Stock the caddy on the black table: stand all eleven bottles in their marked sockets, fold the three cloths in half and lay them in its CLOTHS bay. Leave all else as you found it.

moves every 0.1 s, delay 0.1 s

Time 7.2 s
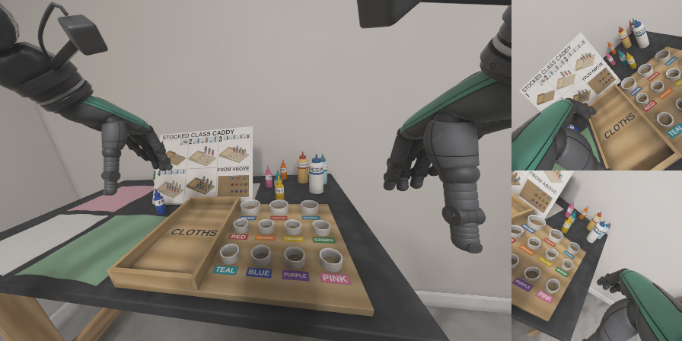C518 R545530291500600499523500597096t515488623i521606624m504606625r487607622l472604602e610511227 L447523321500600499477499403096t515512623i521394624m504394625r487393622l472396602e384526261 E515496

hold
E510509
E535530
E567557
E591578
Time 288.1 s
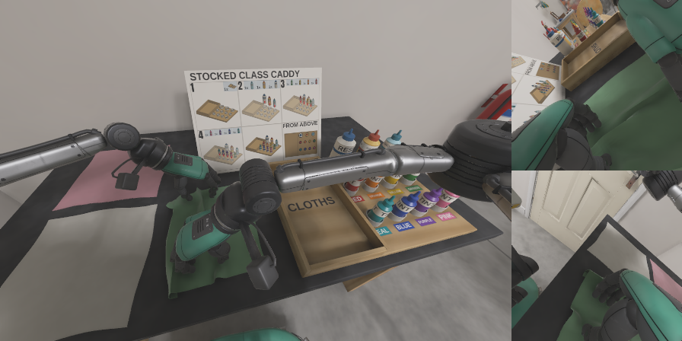C544 R478594276499600499403499477043t515518624i521576625m504576625r488577622l472578609e585538296 L466596319501600500404501472043t515482624i521424626m504424626r488424622l472422609e387543252 E491531

R500505500 L500504500
L500503500
R500502500
hold
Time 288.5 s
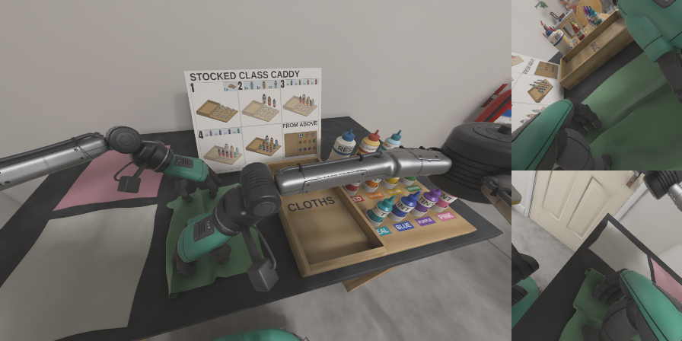C544 R478596276499600499403498477043t515518624i521576625m504576625r488577622l472578609e585539296 L466597320501600500404501472043t515482624i521424626m504424625r488424622l472422609e387544252 E491531

hold
Rt500506500i500496500m500495500r500494500l500495500 Lt500494500i500505500m500505500r500505500l500505500
Lt500493499i500504499m500502499r500506500l500506500
Ri500495500 Lt501486498i500507499m500504499r500505500l500506500
Rt500506499i500499500m500499500r500497500l501496500 Lt501480496i500509498m500504499r500503500
Rt501513498i500496499m500498499r500497500 Lr500502500l500502500
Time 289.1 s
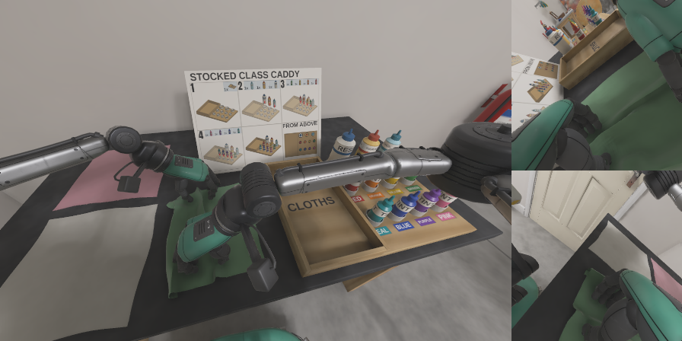C544 R478596276499600499403499477039t515519625i521572625m504573625r488571622l472574609e585539296 L466597320501600500404501472036t515479624i521429625m504427625r488430622l472428609e387544252 E491531

Rt501519496i500493499m500496499l500497500 L501501500t501489497i500507499m500505499r500504500l500503500
Rt501517496i500493499m500495499r500498500l500498500 Lt500498500i500504500m500504500r500504500l500504500
Ri500494499m500495499r500498500l500497500 Lt499504502i500500501r500504500l500504500
Rt500502501i500497500m500495500r500496500l500496500 Lt499506503r500503500l501504500
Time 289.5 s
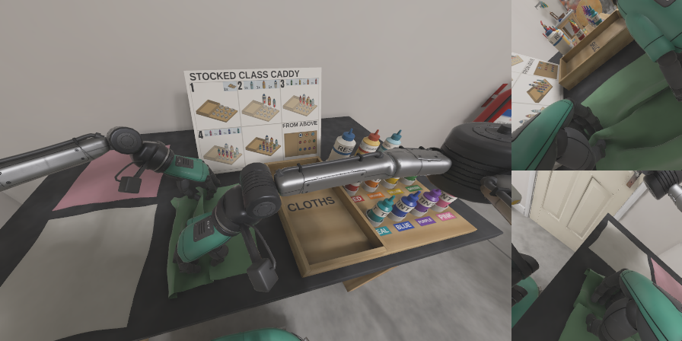C544 R478596276499600499403498477018t516535621i521566624m504571625r488568622l472570609e585539296 L466597319501600500404501472013t516462621i521436624m504432624r488434622l472431609e388544252 E491531

Rt499496502i500499500m500497500 Lt499513503i500493501m500498501r500495500l501495500
Rt499495502r500497500l500497500 Li500492501m500496501r500493500l500493500
Rt499495502i500500501m500499501r500497500l500497500 Lt500511501i500491501m500496501
Rt500496502 Lt500510501m500496501
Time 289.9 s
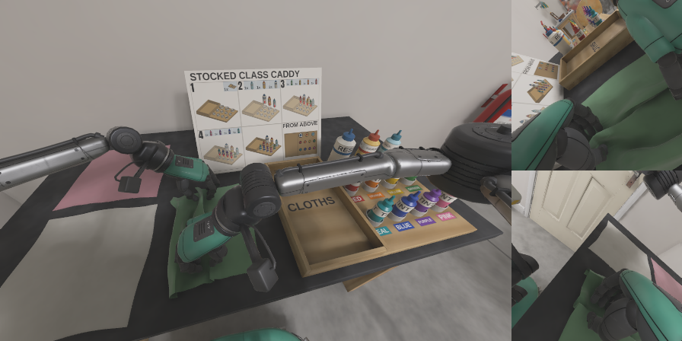C544 R478596276499600499403498477016t515535622i521565624m504567624r488564622l472566609e585539296 L466597320501600500404501472023t515470623i521432625m504431625r488431622l473429609e388544252 E491531

Rt500497501 Lt500509501i500496501
R500500500500500500500t500499500i500499500m500498500r500498500l500498500 L500500500t500508501
Rr500498500l500498500
Rm500498500
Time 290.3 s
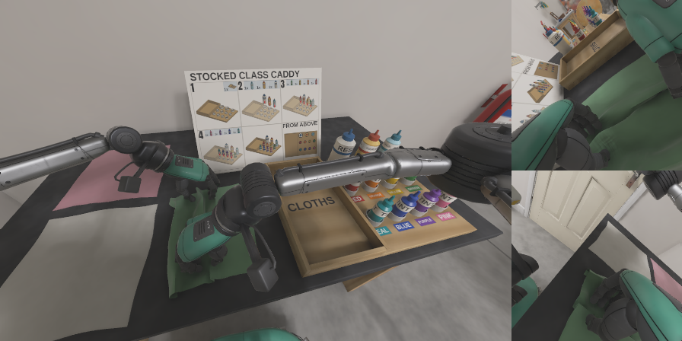C544 R478596276498600499403498477018t515532624i521564625m504566625r488561622l472563609e585539296 L466597319501600500404501472034t515478624i521428626m504429626r488429622l472427609e388544252 E491531

Li500499500
Lm499500500
Lt500501501i500500499
R500502500t500499501 L500502500i500501500
R500503500 L500503500m501501500
Rr500499500 Lt499500500i500502500
Rm500499500l500499500 Lt500499500
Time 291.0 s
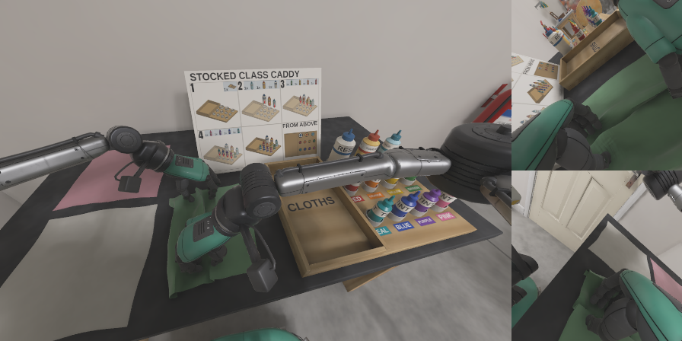C544 R478596276498600499403498477017t515532624i521564625m504565625r488560622l472562609e585539296 L466597320501600500404501472036t515480625i521428626m503428626r488429622l472427609e388544252 E491531

hold
Rr500499500 Lt500498500
Rt500499500 Lt500494500i500504500m500505500r500505500l500504500
Rt500498500i500501500r500502500l500502500 Lt500494499i500502500m500502500r500506500l500506500
Rt500497500i500502500m500501500r500506500l500506500 Lt501486497i500505499m500504499r500506500l500506500
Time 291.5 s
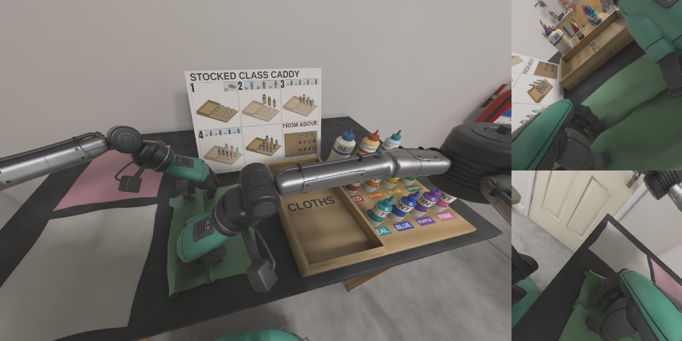C544 R478596276498600499403498477017t515532624i521563625m504565625r488558622l472561609e585539296 L466597320501600500404501472032t515479625i521432625m504432626r488432622l472429609e388544253 E491531

Rt500496500r500507500l500507500 Lt502479495i500508498m500505498r500504500l500505500
Rr500505500 Lt502479495i500508498
Rt500496501i500503501 Lt501487496r500502500
Rt500495502m500502501 Lt500497499m500503500r500503500l501502500
